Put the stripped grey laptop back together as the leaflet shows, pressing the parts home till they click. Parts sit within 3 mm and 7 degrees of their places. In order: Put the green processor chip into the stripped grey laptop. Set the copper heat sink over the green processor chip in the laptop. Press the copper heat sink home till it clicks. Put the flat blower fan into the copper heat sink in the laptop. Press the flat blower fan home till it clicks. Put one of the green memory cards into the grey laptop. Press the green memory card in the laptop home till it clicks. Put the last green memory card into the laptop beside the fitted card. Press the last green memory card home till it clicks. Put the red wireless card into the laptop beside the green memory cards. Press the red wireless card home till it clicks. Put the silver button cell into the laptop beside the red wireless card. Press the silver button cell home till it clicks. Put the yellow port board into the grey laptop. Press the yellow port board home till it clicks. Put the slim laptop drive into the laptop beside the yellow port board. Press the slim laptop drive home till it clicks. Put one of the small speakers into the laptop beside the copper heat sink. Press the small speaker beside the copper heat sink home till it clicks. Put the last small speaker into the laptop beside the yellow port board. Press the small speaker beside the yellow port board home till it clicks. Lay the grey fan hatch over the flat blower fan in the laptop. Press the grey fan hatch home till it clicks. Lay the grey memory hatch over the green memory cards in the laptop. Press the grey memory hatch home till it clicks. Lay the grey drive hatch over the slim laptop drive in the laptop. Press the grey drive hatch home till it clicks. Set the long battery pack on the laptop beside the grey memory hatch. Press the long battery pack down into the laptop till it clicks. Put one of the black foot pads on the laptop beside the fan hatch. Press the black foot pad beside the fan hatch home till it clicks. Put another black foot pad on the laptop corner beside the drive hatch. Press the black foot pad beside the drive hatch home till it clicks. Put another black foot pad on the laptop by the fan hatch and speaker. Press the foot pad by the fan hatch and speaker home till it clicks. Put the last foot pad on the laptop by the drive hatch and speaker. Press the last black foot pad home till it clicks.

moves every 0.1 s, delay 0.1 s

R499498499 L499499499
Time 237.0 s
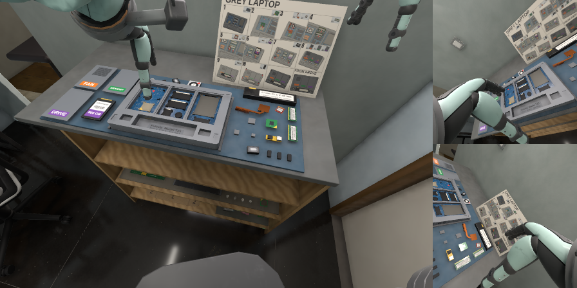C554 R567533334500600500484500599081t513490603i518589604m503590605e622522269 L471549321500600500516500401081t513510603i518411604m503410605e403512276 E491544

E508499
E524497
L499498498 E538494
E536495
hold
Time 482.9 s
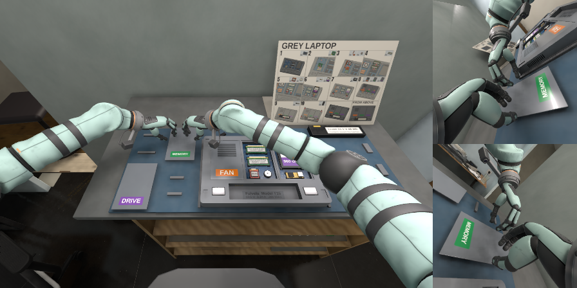C550 R478621359476596514416473547021t513522605i520556605m505556605e567583298 L458621359524596514417528451020t513477604i520444605m505445605e390575281 E500543

R502498498 L501497498
hold
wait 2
R503501499 L501501499
R504504499 L502504499
R503505499 L502505499
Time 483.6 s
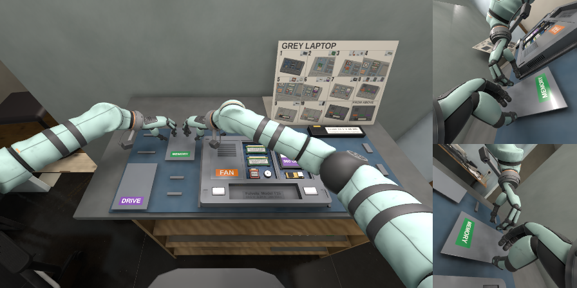C550 R479621359476596514416473547021t513522605i520556605m505556605e567584298 L458621359524596514417528451020t513477604i520444605m505445605e390575281 E500543

R501505499 L501505499
R500503498 L501503499
R500501498 L501501499
R499499499 L502499499
R498499499 L504498499
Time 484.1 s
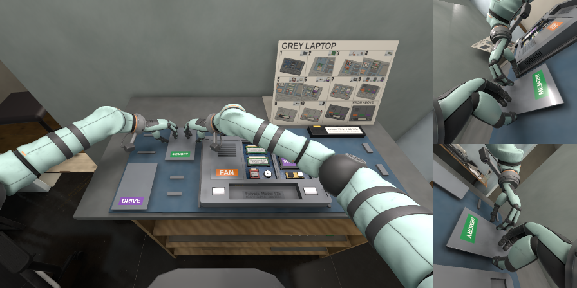C550 R479624359476596514416472547021t513522605i520556605m505556605e567585297 L458624359524596514417528451020t513477604i520444605m505445605e391577281 E500543

R498498498 L505498499
R498498498t500501500 L504499498
R498499499 L504499498
R499499499t500502500
R499498499 L503498499t502498500
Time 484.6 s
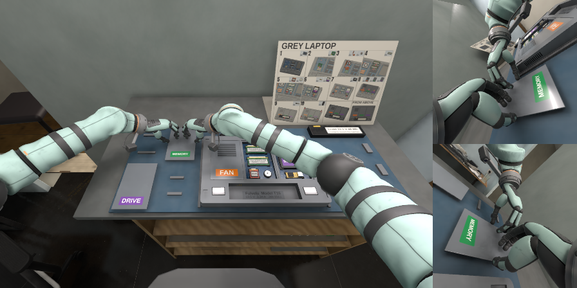C550 R478624359476596514416473547022t512521605i520556605m505556605e566585298 L460624359524596514417528451021t511478604i520444605m505445605e392577282 E500543

R499497499 L502497500
R500494499t502503499 L502494499t503497500
R501491499t502504499 L502491499
R501490498 L501490499t503496500
R500489498500501501500t503505499 L501489498t503495500
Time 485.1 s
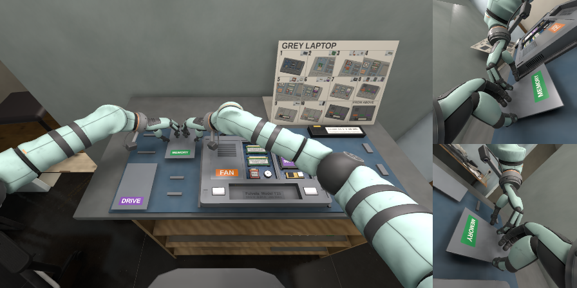C550 R478622359476596514416473547022t511521605i520556605m505556605e566584298 L460622359524596514417528451023t512479605i520444605m505445605e391575281 E500543

R500490499 L501490498
R500492499t503505499 L502492499t502494499
Rt503505499 L502495500500500500500
Rt503506499 Lt503493498
hold
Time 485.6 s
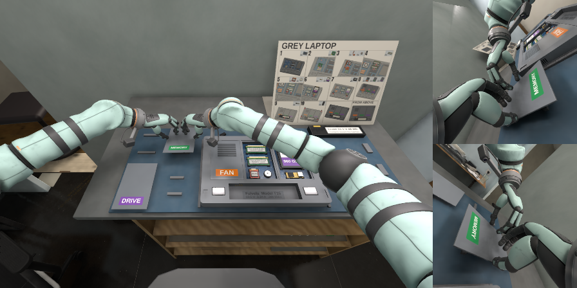C550 R478618359476596514417472548022t512521604i520556605m505556605e567583299 L460619359524596514417528451022t512479605i520444605m505445605e391573282 E500543

Rt503507499
R500498498 Lt503493498
Rt504507499
Rt504507499
Rt504508499 Lt503493498
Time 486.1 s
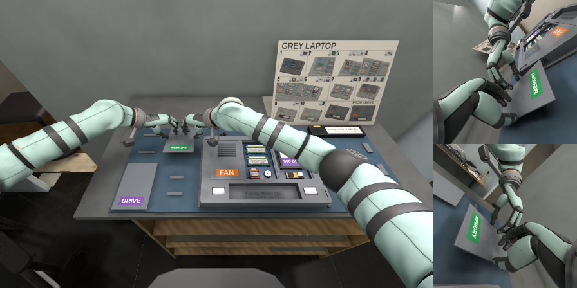C550 R478618359476596514417472548022t512521605i520556605m505556605e567583299 L460619359524596514417528451021t512478604i520444605m505445605e391573282 E500543

hold
Lt503492499
Rt504508498 Lt504492499
hold
Rt504509498
R500497498 L503497498t504491498
R501493498 L504494498
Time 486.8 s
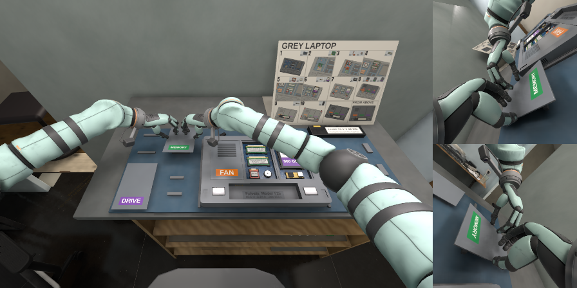C550 R478618359476596514417472548021t512522605i520556605m505556605e567583299 L460619359524596514417528451021t512478605i520444605m505445605e391573282 E500543

R505489497 L508490497
R513485494501500500500 L516485494
R524482490 L526482490501500499500t505491498
R535482486501500500500 L538483486502500499500t505490498
R543484483501500500500t505509497 L546485483
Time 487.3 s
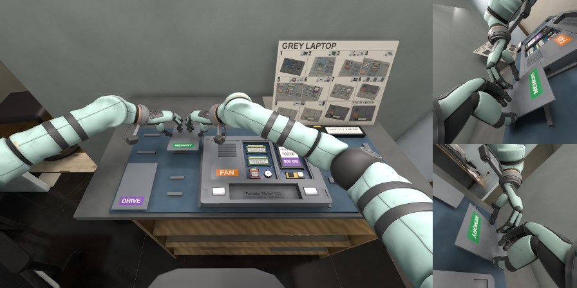C550 R484613357477596515417472548021t512522605i520556605m505556605e575581298 L466613356524596515417528451021t512478605i520444605m505445605e391570283 E500543

R546487482501500500500 L549487482502500499500
R546490482501499500500 L550489482502500498500
R546492482501499500500 L550492482
R546494482501500499500t504510498 L550494482502500498500
R546496482501500499500 L550496482
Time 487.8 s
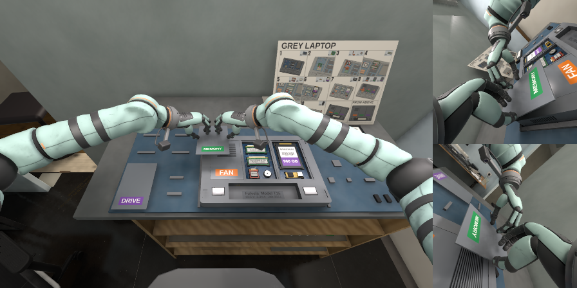C550 R509607348478596518416472546021t513522604i520556605m505556605e598578289 L491608348525595517417530452021t512477605i520444605m505445605e399569291 E500543

R546497482501500499500 L550497481502500498500
R546500482501500500500 L550499481t505490497
R543503483501500500500e529495468 L547502482502500498500
R536505486501500499500 L539505485
R526506489 L529507489501500499500
